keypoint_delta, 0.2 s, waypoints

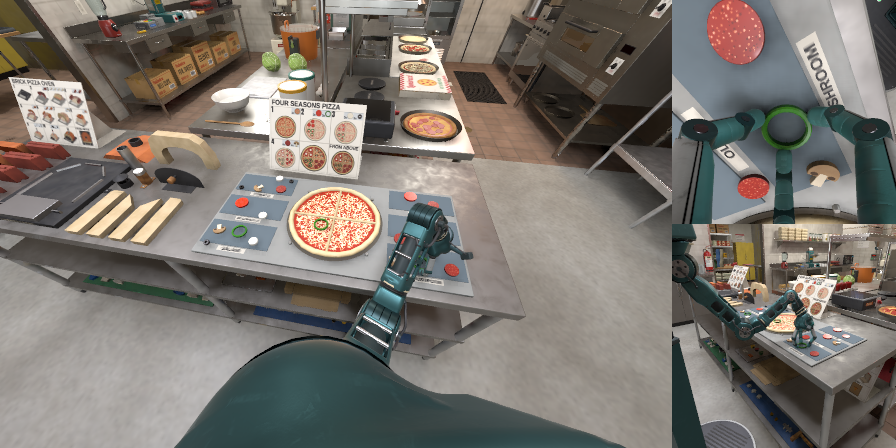R 275 626 368, 0 100 0, -94 0 -35, 49, tips 0 -31 153, 31 18 152, -28 16 152. Base. Head -14 50. Camera 656, 0 77 64, 100 0 0

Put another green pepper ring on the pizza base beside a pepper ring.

R500489500486500495514500505t500505499i494497499m504497499
